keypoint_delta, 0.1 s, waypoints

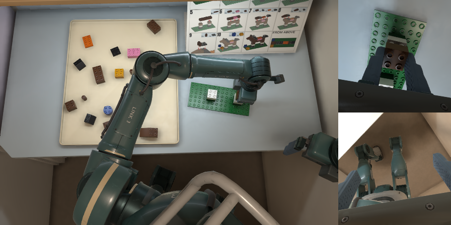R 318 652 69, 0 100 0, 89 0 -45, 110. L 247 952 330, 1 100 1, -16 1 -99, 31. Base. Camera 1028, 0 96 27, 100 0 0

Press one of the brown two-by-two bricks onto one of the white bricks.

R500500500 L500505500502499510498500488 B500500501
